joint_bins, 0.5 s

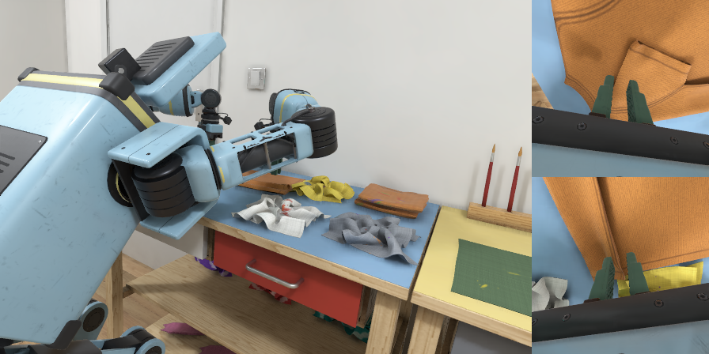R joints -24 142 81 86 108 -97 -50, 602 -229 841, 1 0 -100, 99 12 1, 18. L joints 151 14 -93 69 106 -98 32, 624 72 838, 0 0 -100, -40 -92 0, 19. Torso joints 157. Base. Camera -298 -696 1058, 85 47 -23, 50 -86 9

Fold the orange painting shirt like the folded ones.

129 124 128 146 129 132 139 36 127 145 133 169 128 131 81 38 129 128 128 128
